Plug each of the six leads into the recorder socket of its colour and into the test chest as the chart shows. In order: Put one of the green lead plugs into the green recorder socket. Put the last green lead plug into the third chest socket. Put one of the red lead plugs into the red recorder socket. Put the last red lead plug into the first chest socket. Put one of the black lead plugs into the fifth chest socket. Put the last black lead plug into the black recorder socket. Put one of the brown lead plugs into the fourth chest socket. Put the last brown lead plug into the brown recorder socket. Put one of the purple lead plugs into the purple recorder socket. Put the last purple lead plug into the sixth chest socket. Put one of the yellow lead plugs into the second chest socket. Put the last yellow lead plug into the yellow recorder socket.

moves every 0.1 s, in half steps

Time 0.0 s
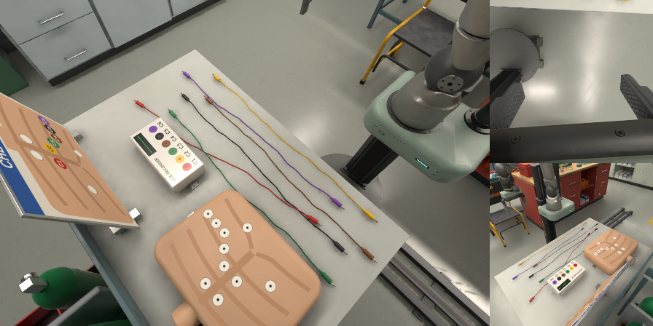C564 R529610419495600500425496566110e611527381

hold
R497502498502494501500
R491508495503484502492
R483516490505470503500
R471524486510454503494
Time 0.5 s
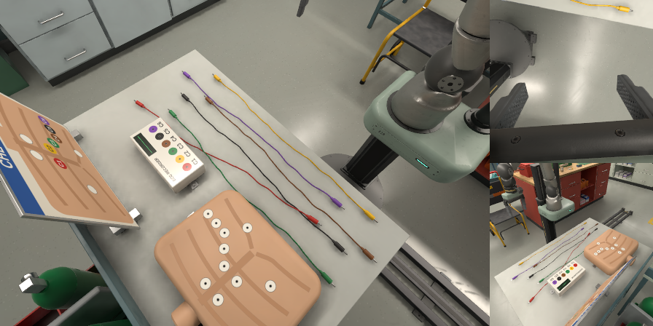C564 R526612418493600502414493551096e610527381

R466530483511442504500
R463532479512438502493
R463530479515436502500
R462532478515436502494
R462532481515436502500
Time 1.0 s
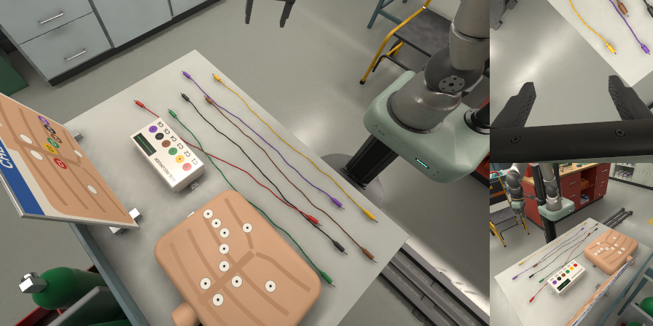C564 R516621412487599510401488491083e604529382

R462532481516436500493
R462530478519438499500
R463532479519438499494
R462532481518438496500
R462532481519438495494e471512511
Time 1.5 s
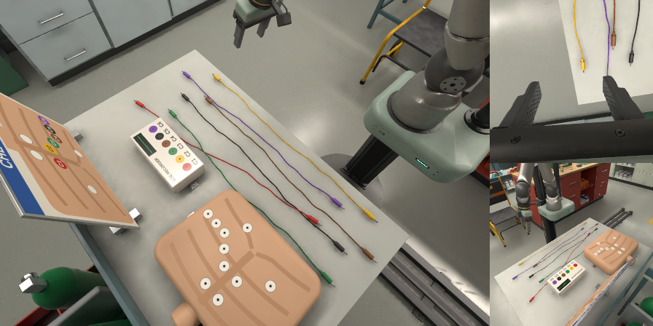C564 R505630406482597517425497434064e597532383

R462532478521438496500e471514511
R462530481522440494493
R463530479522440494500
R462532481523440492494
R462532481524440490500
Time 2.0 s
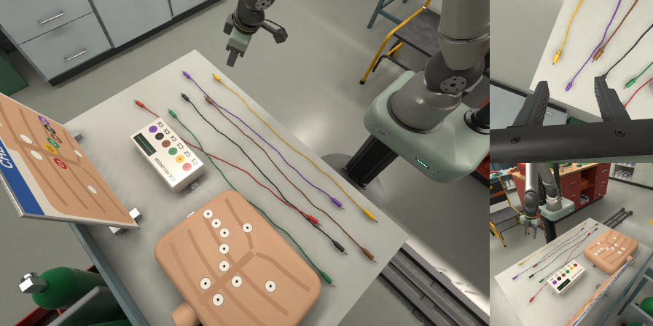C564 R495639401476594525475519405051e587536384

R462532478524440490493
R463532479526442490500
R463530479526442490494
R461532480526442487500
R462532481527442485494e461526501
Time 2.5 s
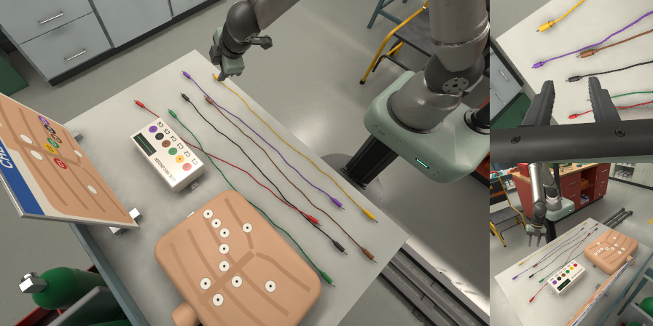C564 R484648395470590532532542415032e577542383

R463532479528442486500e463528497
R462530481528444486496e464528491
R463532479530446483500e460530489
R462532481530446483500
R462532481530446483500
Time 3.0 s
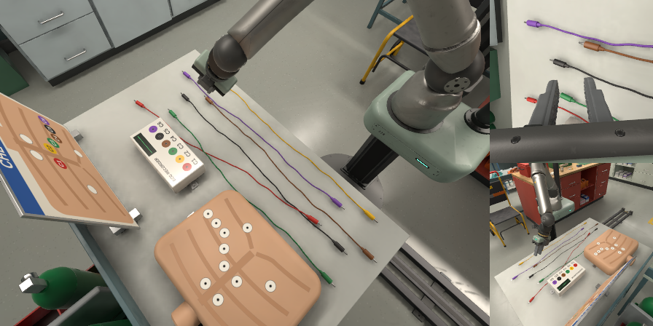C564 R474657390464585539576551459028e566551381

R462530481531446481500
R462532478532446479500
R463532479532448479500
R462532481534448480500
R462532478535448479500
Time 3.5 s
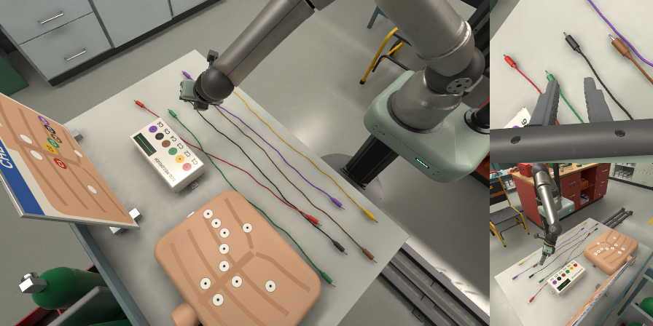C564 R463666384459579546591537519028e556561376

R463532479536450477500
R462532481536452477500e468548487
R464530482533456478500
R468528484530460480500
R474520485522472485500
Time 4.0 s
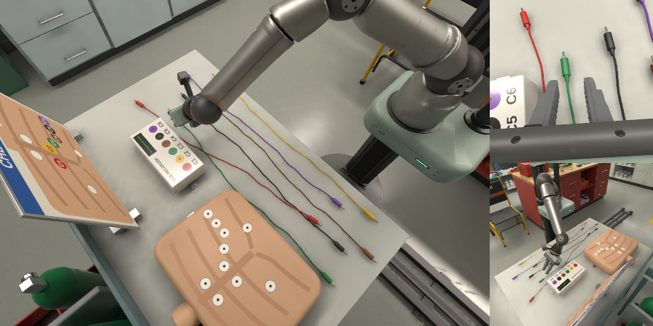C564 R453674379454573552578505562028e547574371

R484514491512484491500
R493506496505492496500
hold
R500500500
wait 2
R493506508500500500497
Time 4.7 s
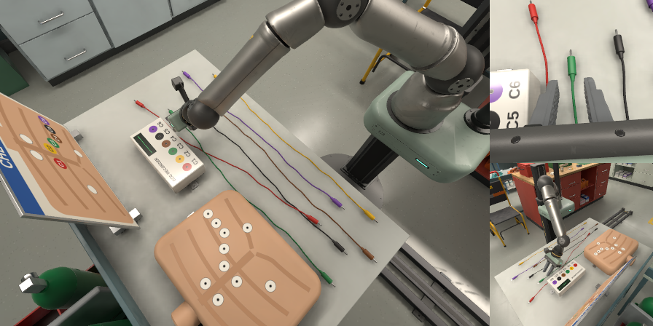C564 R452676378454572552575500566028e546577370

R486512517
R478520527500500500496
R474524529500500500495
R479526525
R486524517
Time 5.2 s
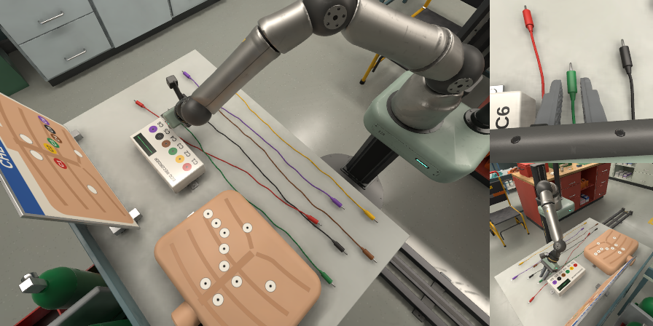C564 R446681384454572552575500566020e543584373

R492516509
R495510504
hold
hold
R500500500500500500480
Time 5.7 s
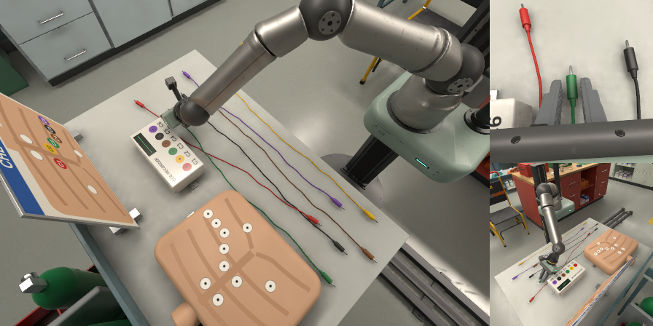C564 R445684386454572552575500566020e542586373

hold
hold
hold
hold
hold
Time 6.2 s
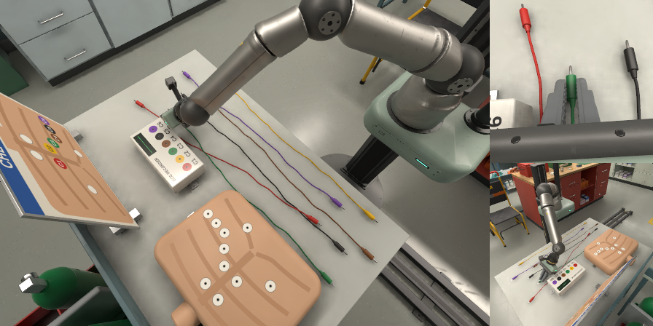C564 R445684386454572552575500566011e542586373

R500492500497502505500
R501482498492506509500
R502466492484510516500
R503454483473514524500
R505450471464518530500e528444511
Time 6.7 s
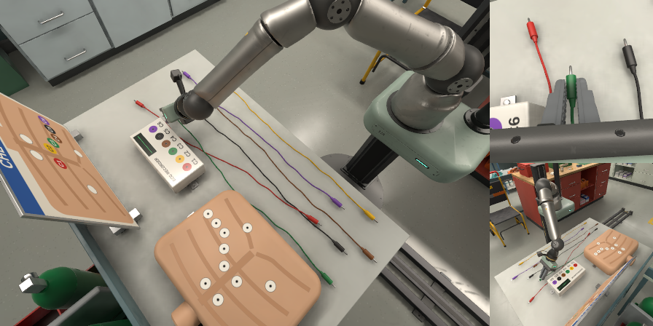C564 R446677384448572546578518559011e545578374

R507450460458522534500e530446508
R508450454453522531500
R509448452449522529500
R509448455449524526500
R510450453446524522500
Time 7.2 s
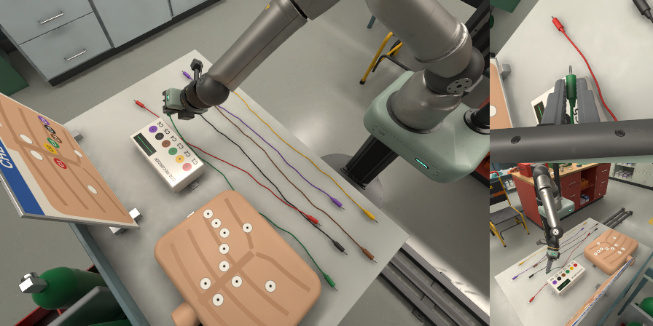C564 R448662372435571526576560523011e554564375

R510452453444522519500
R510454453442522513500e529466521
R510456453442522509500e526472526
R509458455441522506500
R510464453442522502500
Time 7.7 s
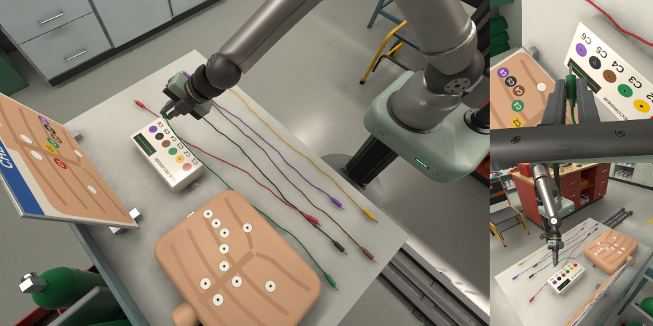C564 R451650358430571502567568470011e562555380

R510474453442522497500
R510492453442522493500
R510508453441520490500
R507522460442520485500
R503530470445520480500
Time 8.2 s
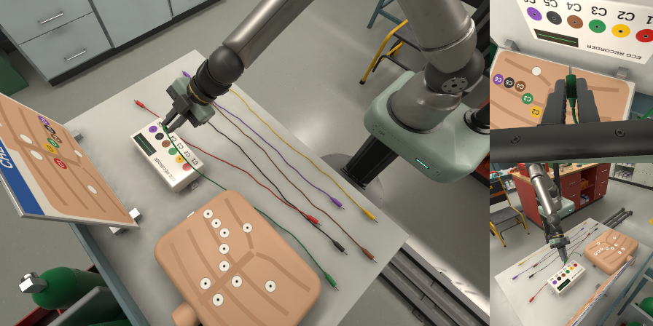C564 R454649345433570476560532427011e562556389

R500540488454518481500
R498550499463514484500
R499552502478508490500
R500546504490504497500
R501530498
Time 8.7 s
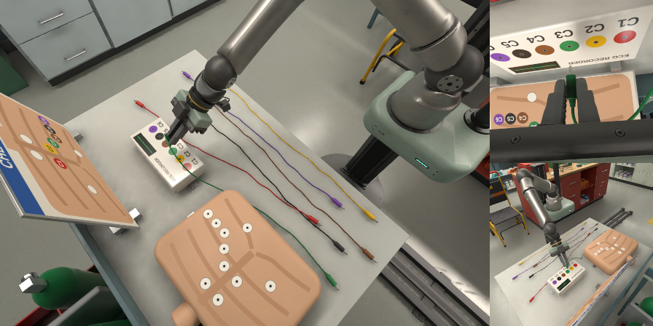C564 R453661344438569463553502415011e556569401

R500516500
hold
hold
hold
R498508499498500499500
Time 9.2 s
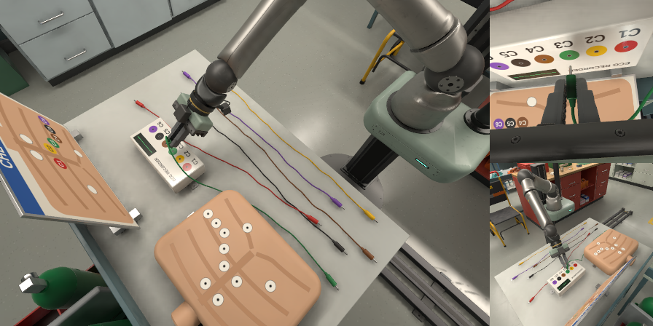C564 R453663344438569463553502415011e555570400

R498516499
R499514502498500499500
R500510500
R500510500
R500512500
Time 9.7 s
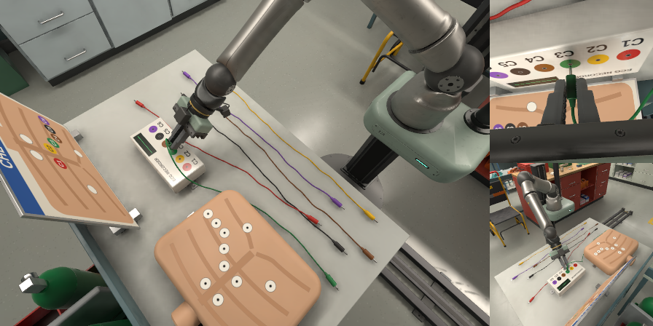C564 R453667344439569462553500415011e554572401

R500514500
R500518500501500498500
R500524500
R500526500501500498500
R502530501502500497500
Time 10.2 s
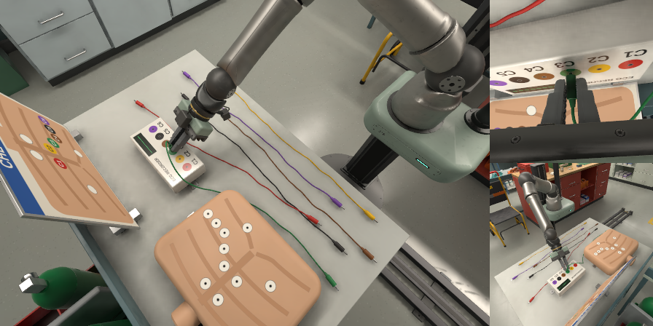C564 R453670344438569462553500415011e552573399

R502532501
hold
R502524501
R502510501503500495500
R502498501502500497500
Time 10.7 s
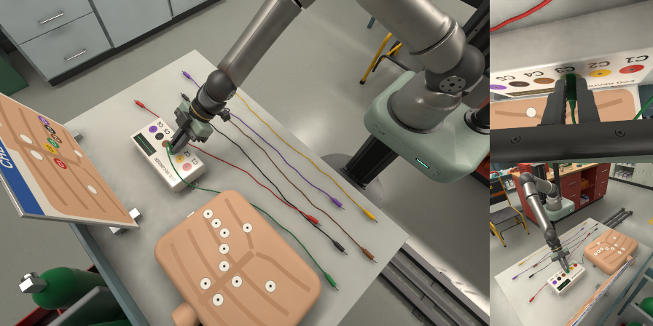C564 R453671344438569462553500415011e552573398

R502496501
hold
hold
R500496500500500500510
R500496500500500500507
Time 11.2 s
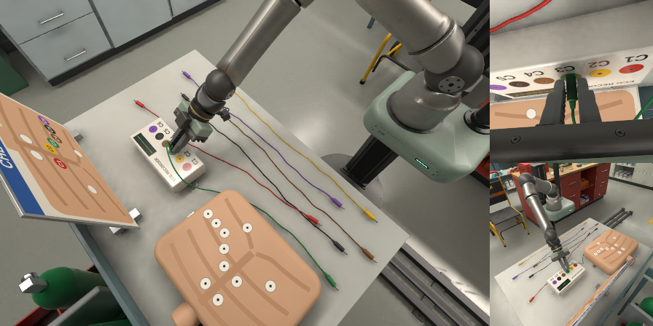C564 R453670344439570462553500415022e552574399

hold
hold
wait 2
R505492503
R512478507
R523458513497500498500
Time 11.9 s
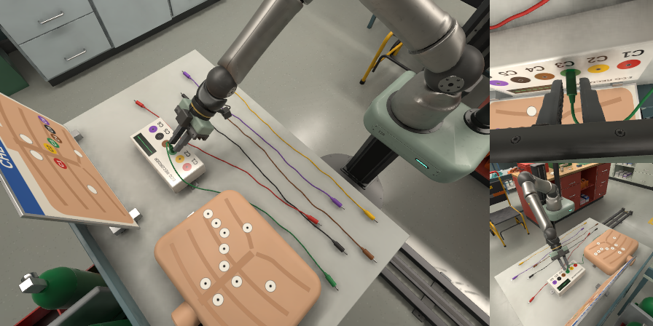C564 R454668345439570462553500415018e554572400

R533442519493502496500e539484566
R548432516486506488500e550486579
R561428502480508479505e552490578
R575434478475510472500e549488560
R586442454470514467503e542484540
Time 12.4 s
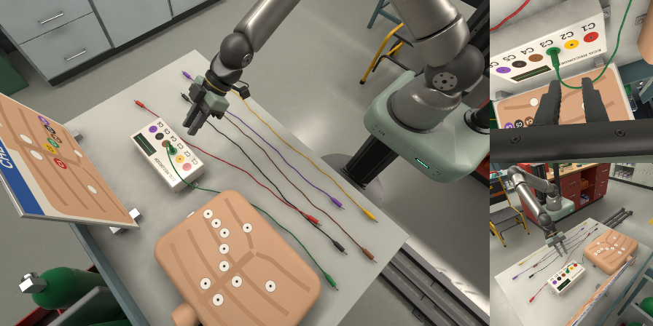C564 R469650346447572455546480413023e567567418

R593452438471516463500e535478520
R595464434471516458500e527476506
R593482424474516457500e514478492
R590498418478518458500e503482479
R590512413482518455500e493484468
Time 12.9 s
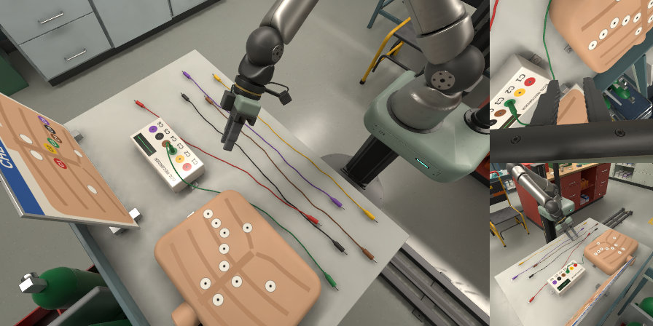C564 R494642327466576444516446417027e573560417

R589520415484518454500e486484460
R588522414488520456500e484484452
R588522414491520456500e483484445
R588522414495520456500e482484439
R587524416499520458500
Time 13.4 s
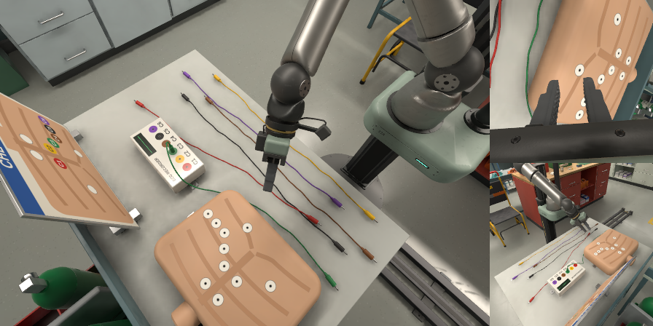C564 R519648303488579440475440424027e569555403

R587530418501520457500
R586538420503522458500
R584546424507522460500
R583552427511522460500
R582556429513524461500
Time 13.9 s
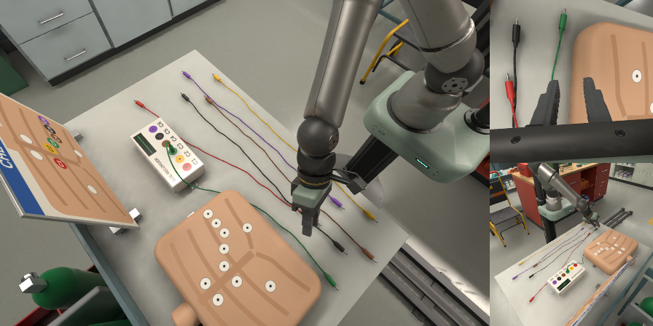C564 R543659281509583445439461431027e563554379

R576558430513524464500e478520405
R552558440515522469500e476530413
R526554450514518476500
R506542469509512484500
R494526485505506491500
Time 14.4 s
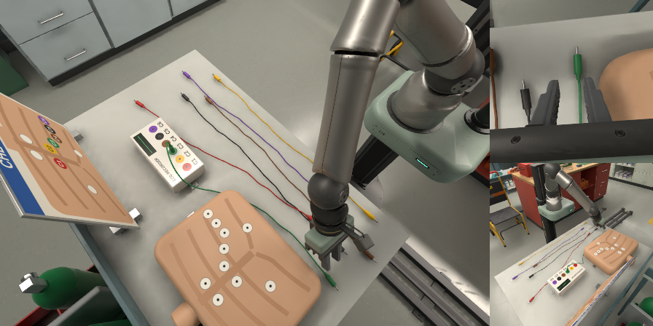C564 R555674266522585452420488441027e557561358

R493512496
R497502498500502500500
hold
hold
R502506492500500500497
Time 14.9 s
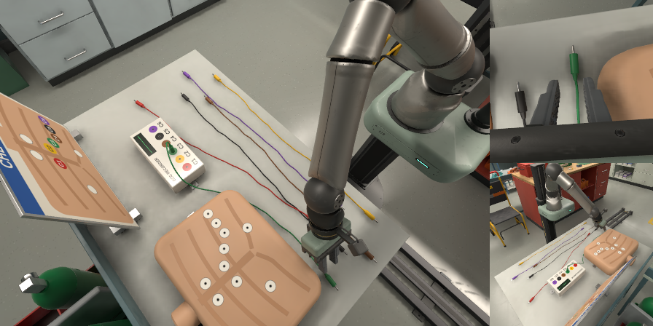C564 R554676265522585453419489443027e556563356

R505514482500500500492
R509522473
R511528469
R509526475
R506522485
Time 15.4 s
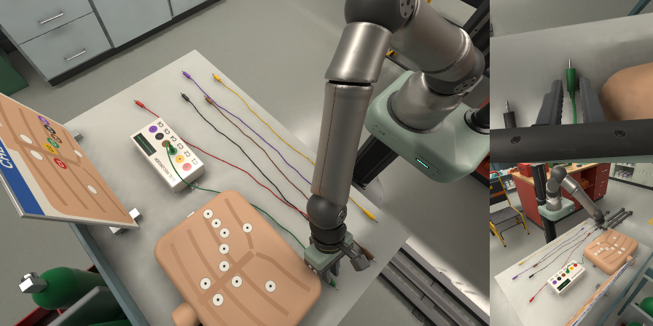C564 R557682259522585453419490443019e554567349

R503514490
R503510495
hold
hold
R500500500500502500481
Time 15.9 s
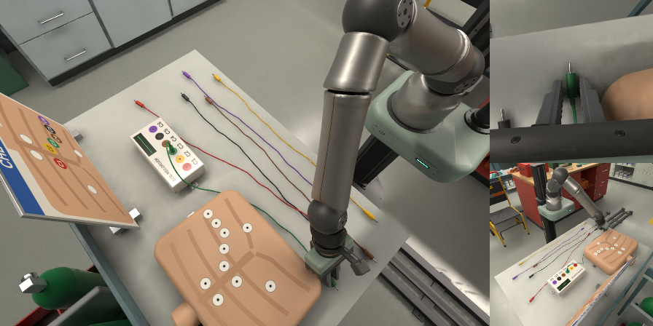C564 R557684257522585453419489443019e554569347

hold
hold
hold
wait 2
R500492500499498502500
R498478499497496505500
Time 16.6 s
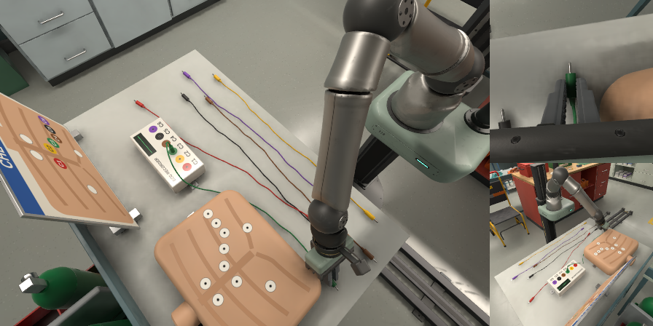C564 R557684257522585452419489443011e554568347

R498456499491490511500
R498434499485486519500
R498410499481482530500
R495396497480478539500
R483402502482476545500
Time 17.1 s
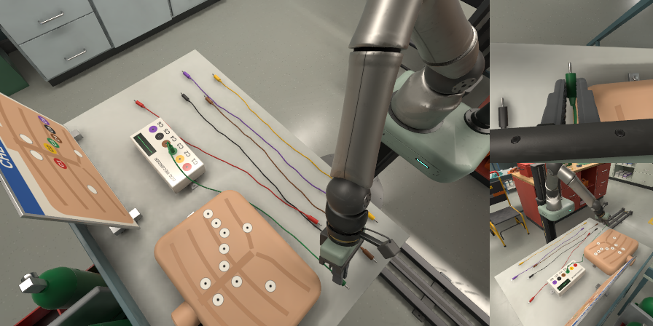C564 R556663257509582443434462435011e563554356

R463416509481476549500
R436438516487476552500
R413460524492480555500
R401474529497482558500
R399476532502482561500
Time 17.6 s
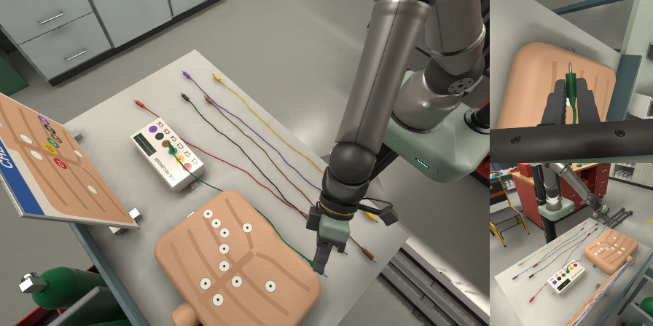C564 R537647262482573434477432431011e572545365

R400478531508486560500
R403480530513488558500
R406478527520488557500e554476429
R407478526525490558500e555484414
R413486524529494555500e548496407
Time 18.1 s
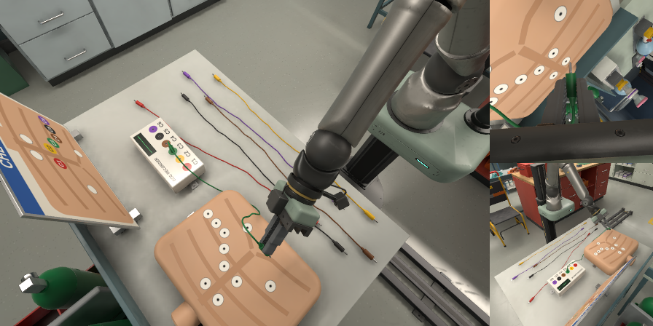C564 R510642270452564439525444421011e583540352

R415498525534496554500e539510403
R425514519538496551500e531526391
R438530513539498545500
R460546505536500539500
R484558500529500530500
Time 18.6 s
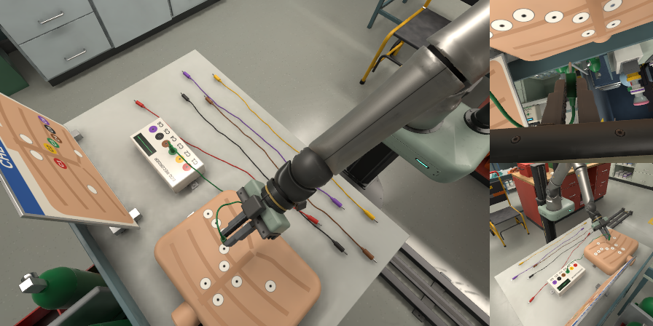C564 R492647275428554457545489411011e590548324

R497556498518502517500
R500550500508502507500
R502534501
R502518501
hold
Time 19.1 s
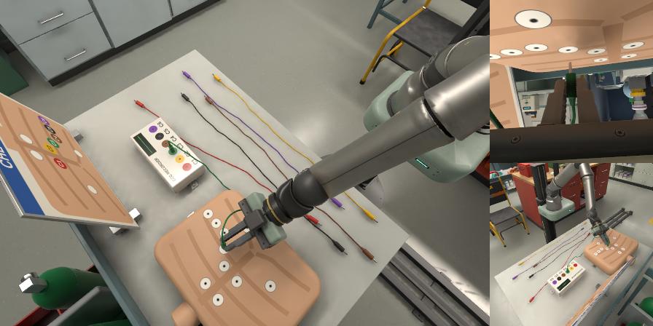C564 R492658275423552462545500411011e591557312

R500502500
hold
hold
hold
hold
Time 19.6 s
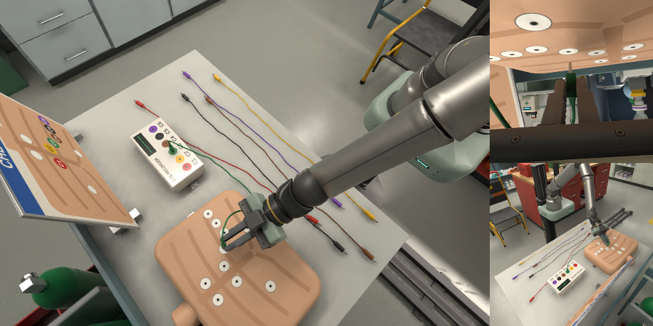C564 R492658275424552462545500411011e591557312

hold
R500506500503500502500
R500512500
R500512500502500504500
R499510502
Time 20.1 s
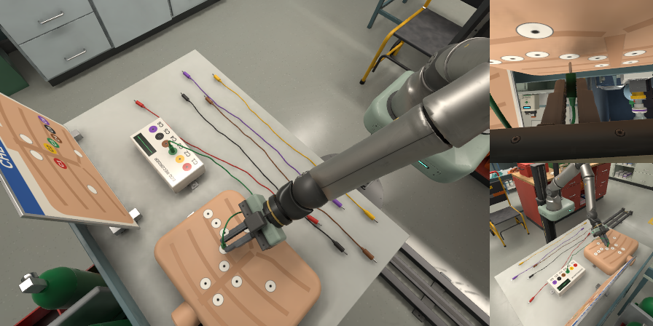C564 R492660275423551463545502411011e591559310

R500510500500500500500
R500510500
R500514500
R500520500
R502524501501500498500
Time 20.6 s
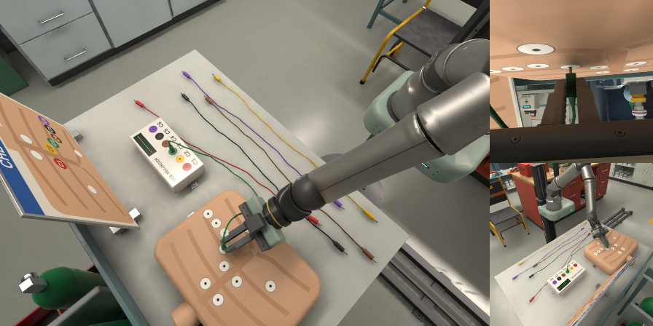C564 R492663275422551462545502411011e590561308

R502524501502500497500
R502528501
R502528501
R502526501
R502524501
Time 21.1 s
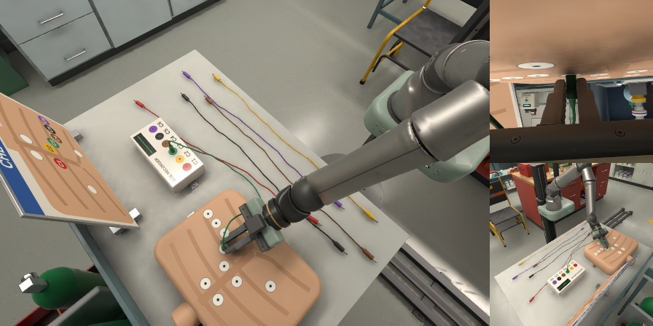C564 R491665275422549462545502411012e589563307

R502508501
R502496501503500495500
R502494501501500498500
hold
hold
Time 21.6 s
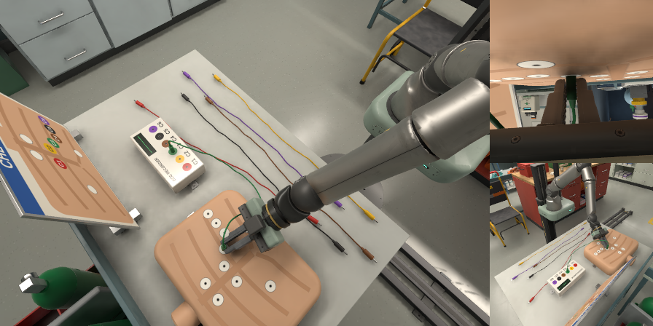C564 R491665275423551463545502411011e589562308

R502494501500500500510
R502494501500500500507
hold
hold
hold
hold
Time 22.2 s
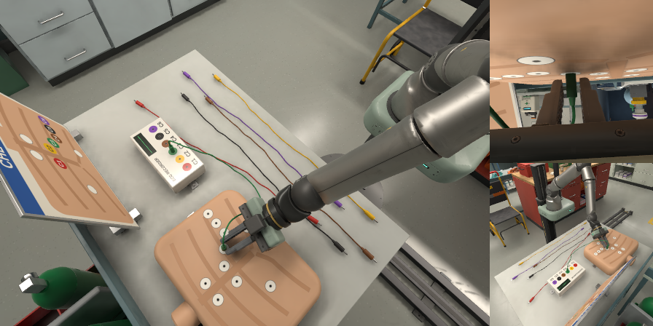C564 R492665275423551463545502411018e590562308

R505492503
R512482507
R525466512503500502500
R538454519510498503500
R541444530517496507500
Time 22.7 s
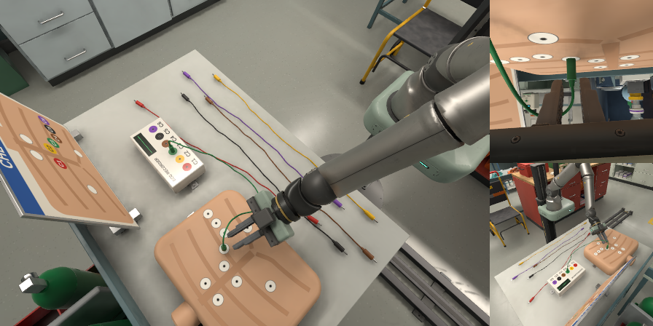C564 R497658277422552464545506411018e596555311

R533442544526494510504e567460512
R507448561540492511500
R479454578549490514504
R458464591554488514500
R448470592558486512500
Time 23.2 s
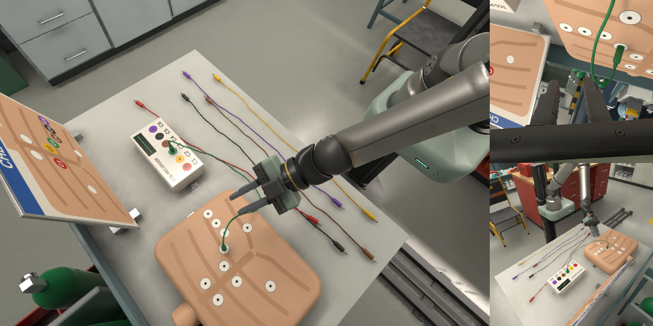C564 R496644296419554477550544425027e607548314

R441482593559486510500
R436496593558488507500
R431510590558488503500
R427518588557486500500
R427522588556484499500
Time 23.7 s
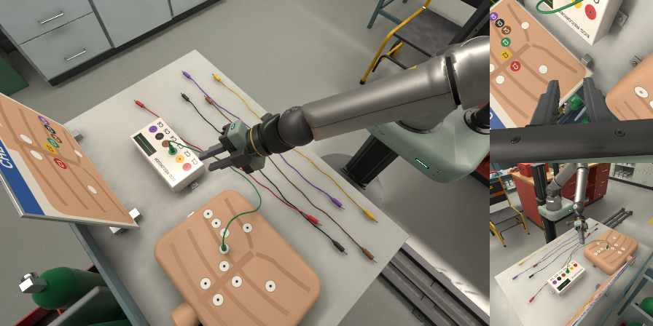C564 R478644322418557497555578469027e596554312

R430522587555484497500
R429522589557484493500
R427522588556484490500
R428522586553484488500
R430522587552484486500
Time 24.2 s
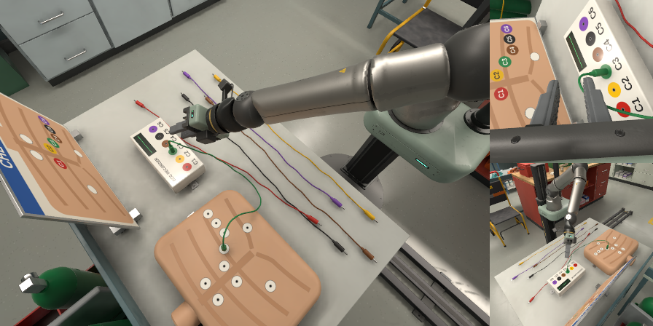C564 R458650346421560516562576521027e576565316

R433530586553482484500
R434538584552482481500
R438546582549482479500
R440552581548482476500
R441558579547480474500
